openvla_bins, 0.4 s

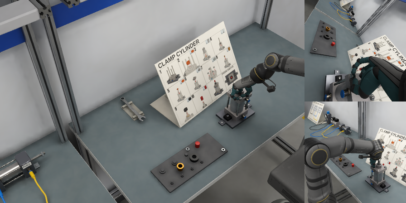R 351 -13 1487, 3 69 72, -99 -8 12, 0, tips 8 29 90, 22 47 92, 6 37 60. Base. Camera 1220, -3 -69 -72

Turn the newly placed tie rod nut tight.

128 128 128 128 128 128 1 132 127 127 126 128 128 128 128 128 128 128 128
